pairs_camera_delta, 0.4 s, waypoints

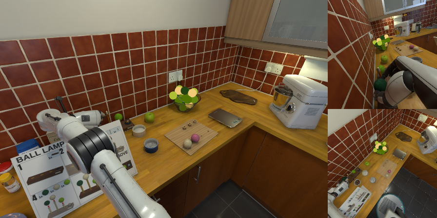R -422 60 966, -16 19 97, 98 -12 19, 25, tips 25 34 176, 22 97 177, 9 64 89, -14 61 79, -31 60 72. Base. Head -42 32. Camera 1631, 0 -85 -53

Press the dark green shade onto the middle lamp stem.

position x=-1 y=-6 z=-2 rotation rx=-1.2 ry=-0.5 rz=-0.3 grip=-15 thumb thumb_x=-1 thumb_y=+30 thumb_z=-8 index index_x=+3 index_y=-28 index_z=-8 middle middle_x=+0 middle_y=+0 middle_z=+0 ring ring_x=+0 ring_y=+0 ring_z=+0 little little_x=+1 little_y=-1 little_z=+1 | base forward=+0 left=+0 turn_left=+0.0
